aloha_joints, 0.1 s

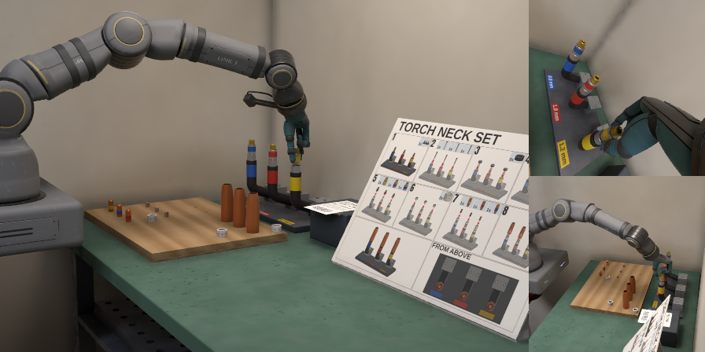R joints -6 58 -26 52 54 51 -60, 681 5 162, -1 -3 -100, 86 50 -2, 13, tips 12 20 105, 14 55 106, 6 37 59. Torso joints 570. Base. Camera -169 -1265 396, 51 84 -18, 86 -52 1
[-0.113, 1.006, -0.460, 0.911, 0.948, 0.892, -1.055, 0.17, 0.012, 0.020, 0.105, 0.014, 0.055, 0.106, 0.006, 0.037, 0.059, 0.570, 0.000, 0.000, 0.000]

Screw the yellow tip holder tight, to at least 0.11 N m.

[-0.113, 1.007, -0.460, 0.910, 0.948, 0.891, -1.054, 0.09, 0.000, 0.025, 0.105, 0.026, 0.050, 0.106, 0.006, 0.037, 0.058, 0.570, 0.000, 0.000, 0.000]
